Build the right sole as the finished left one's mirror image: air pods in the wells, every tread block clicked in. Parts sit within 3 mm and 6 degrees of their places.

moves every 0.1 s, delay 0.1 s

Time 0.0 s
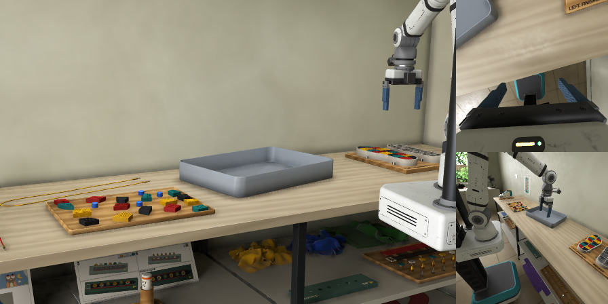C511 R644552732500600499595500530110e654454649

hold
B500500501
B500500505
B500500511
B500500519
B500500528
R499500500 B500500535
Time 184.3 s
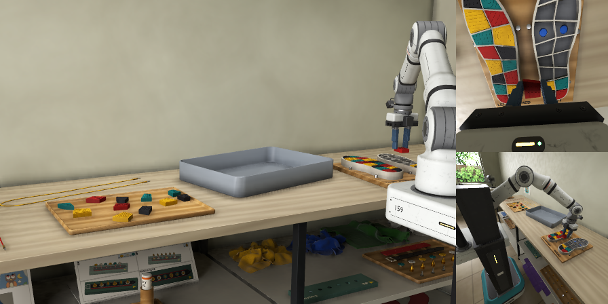C511 R663596782499600499592501539036e651497700

R517520511501496499500
R508518506501497499500
R503513502500498500500
R501507500
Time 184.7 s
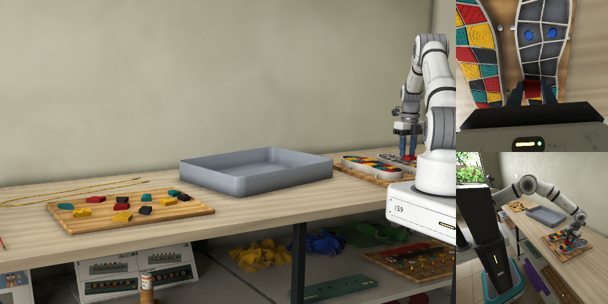C511 R668603785500600500590500544036e654502703

R500503500
hold
hold
hold
R499502501
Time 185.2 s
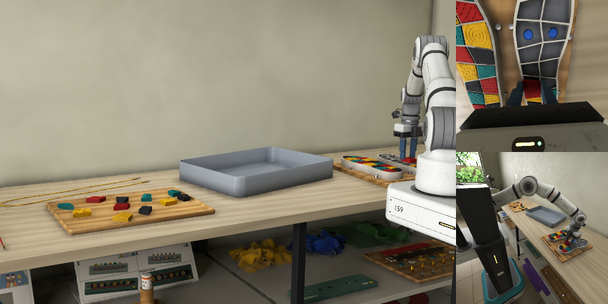C511 R668605785500600500590500544037e654504703

R499504502
R499506501
R499506500
R499507500
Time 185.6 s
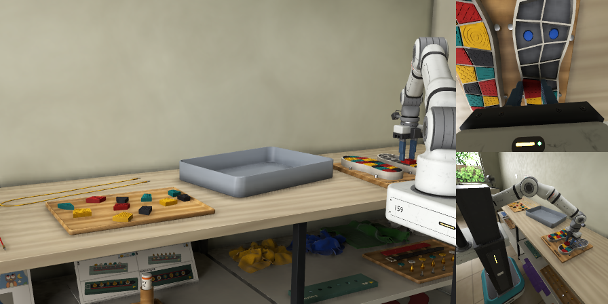C511 R668607786500600500590500544037e654505704

R500508500
R500506500
hold
hold
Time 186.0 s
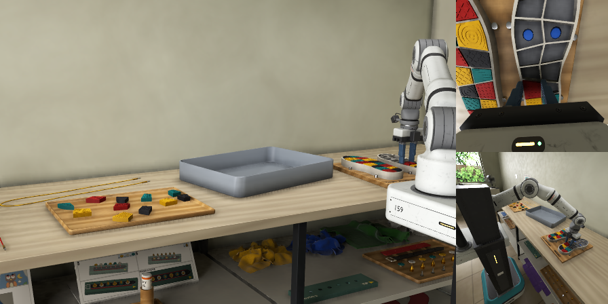C511 R668609786500600500590500544037e654507705

hold
R500500500500500500510
R500500500500500500507
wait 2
R501498497
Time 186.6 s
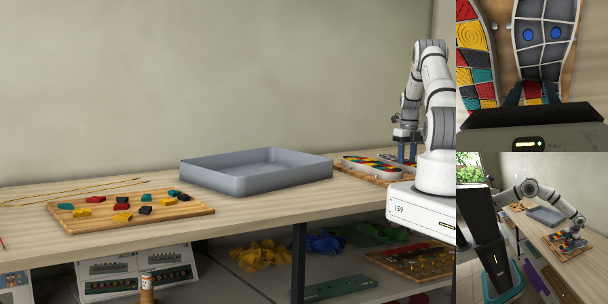C511 R668609786500600500590500544044e654507705

R504495491
R505494490
R503496494
hold
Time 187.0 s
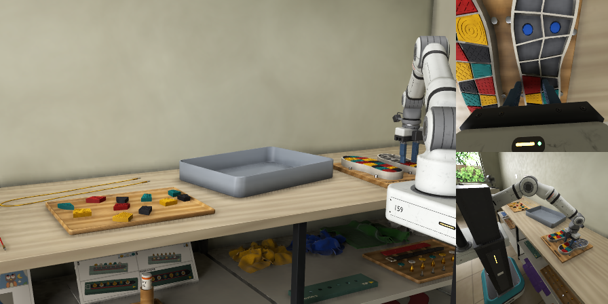C511 R669608783500600500590500544044e655504703

hold
hold
R500500500500500500469
R499500500
hold
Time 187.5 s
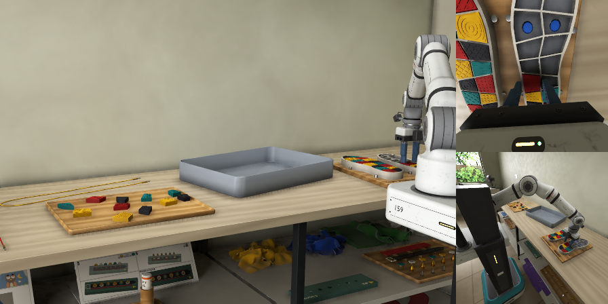C511 R670608783500600500590500544044e655503703

hold
hold
hold
hold
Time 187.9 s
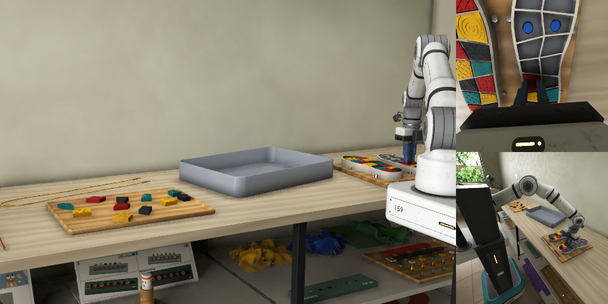C511 R669608783500600500590500544013e655503703

hold
R500501500
R500504500
R500508500
R500511500
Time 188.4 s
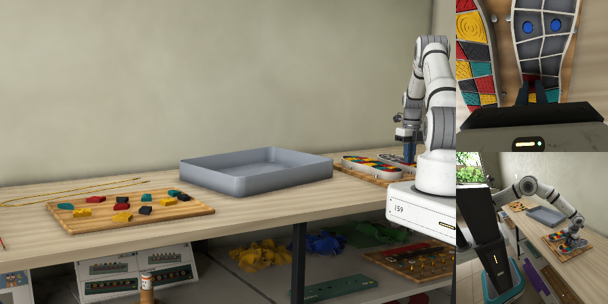C511 R669608783500600500590500544013e655504703

R500514500
hold
hold
R499503499500500500536
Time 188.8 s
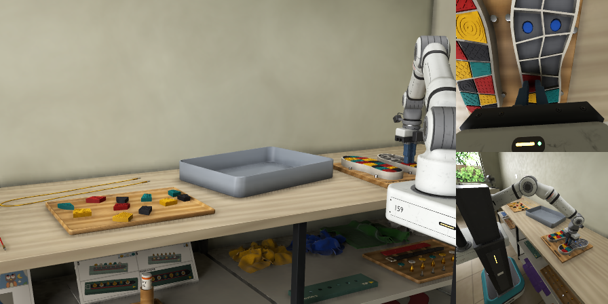C511 R669609783500600500590500544013e655504704

R496492498500501500500
R489476494500503500500
R480461490501505500500
R467463484500508500500
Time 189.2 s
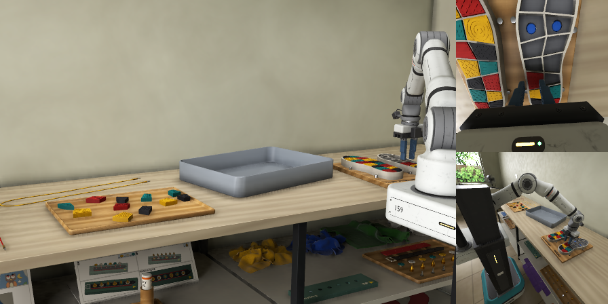C511 R665600781500600500591500541039e652497700

R457473479500510500500
R451484476499510500500
R449490474500510500500
R448497474500511501500
